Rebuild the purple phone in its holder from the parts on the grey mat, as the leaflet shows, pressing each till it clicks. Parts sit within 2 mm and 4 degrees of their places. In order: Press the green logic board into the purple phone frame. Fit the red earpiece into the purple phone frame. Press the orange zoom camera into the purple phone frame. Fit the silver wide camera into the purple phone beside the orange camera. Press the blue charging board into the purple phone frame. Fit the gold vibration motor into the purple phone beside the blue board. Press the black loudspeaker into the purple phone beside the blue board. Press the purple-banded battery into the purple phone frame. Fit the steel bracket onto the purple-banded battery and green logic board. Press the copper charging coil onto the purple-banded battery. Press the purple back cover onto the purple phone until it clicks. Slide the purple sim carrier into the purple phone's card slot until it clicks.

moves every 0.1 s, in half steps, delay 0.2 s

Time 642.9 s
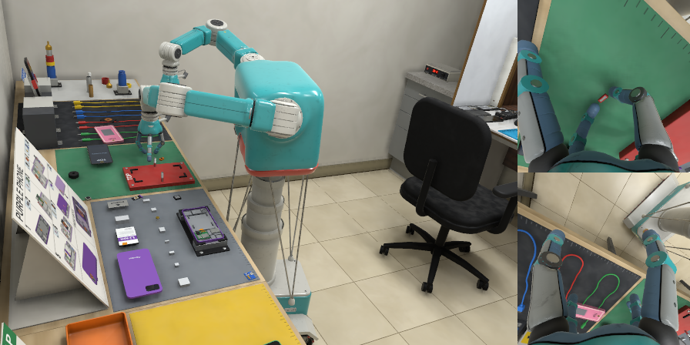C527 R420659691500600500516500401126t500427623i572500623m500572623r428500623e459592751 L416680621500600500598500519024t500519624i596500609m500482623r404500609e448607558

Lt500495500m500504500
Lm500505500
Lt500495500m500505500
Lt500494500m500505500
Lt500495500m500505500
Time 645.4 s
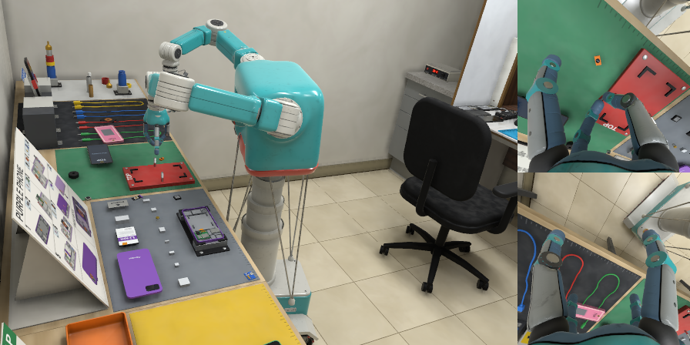C527 R420659691500600500516500401126t500427623i572500623m500572623r428500623e459592751 L429662595499600500597501523003t500507623i576500621m500491623r424500621e455591525

L561496386501490498500
L559498385498490499500
L558498384498492499500
L555498384498492499500
L553498383500490500500e615494420
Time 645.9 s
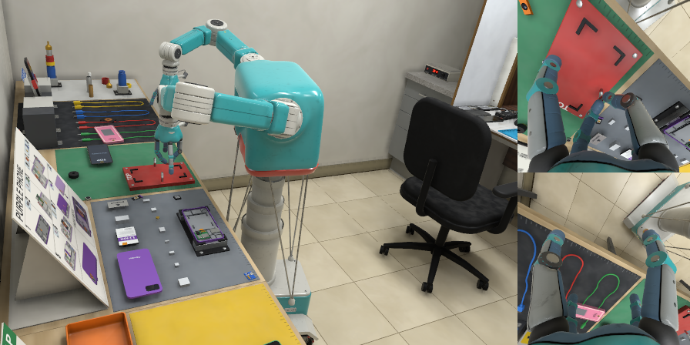C527 R420659691500600500516500401126t500427623i572500623m500572623r428500623e459592751 L445662564499600500595500532003t500507623i576500621m500491623r424500621e475589496

L550498381500490500500
L548498380498492499500
L549498378498492499500
L551498382498494499500
L556498386500496500500
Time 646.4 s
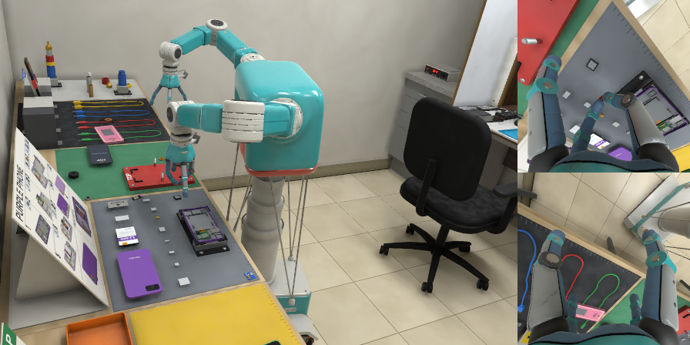C527 R420659691500600500516500401126t500427623i572500623m500572623r428500623e459592751 L459663532500600500592500539003t500507623i576500621m500491623r424500621e510589479

L560498391500496500500
L562496399
L556498410
L550504423
L542510437e557506513
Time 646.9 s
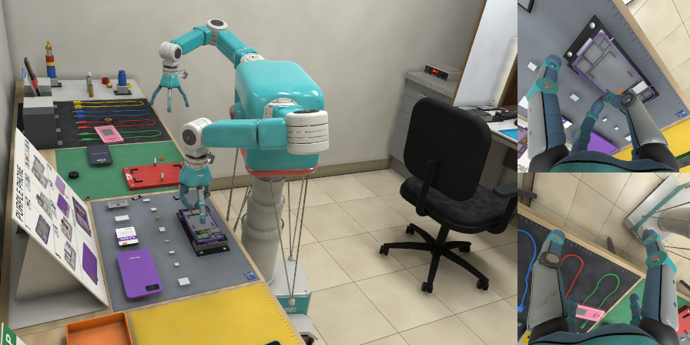C527 R420659691500600500516500401126t500427623i572500623m500572623r428500623e459592751 L474662502499600501591500542003t500507623i576500621m500491623r424500621e542589479

L530520455
L518528471
L510528485498500499500
L503518495
L502508501
